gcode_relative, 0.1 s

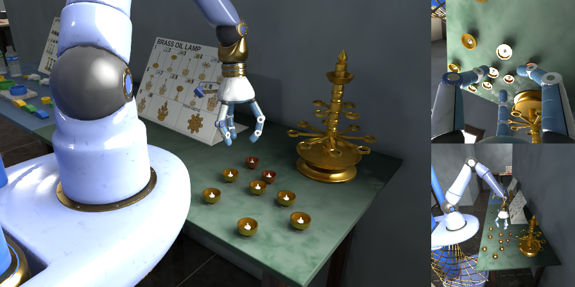R 439 -4 123, -12 -17 -98, 99 -12 -10, 56, tips 0 -36 146, 31 18 146, -31 18 146. Base. Camera -232 -447 500, 71 54 -44, 61 -80 0

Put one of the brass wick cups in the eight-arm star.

G91 G1 X-4.4 Y2.1 Z-11.8 A0.2 B0.4 C1.1 S55.8
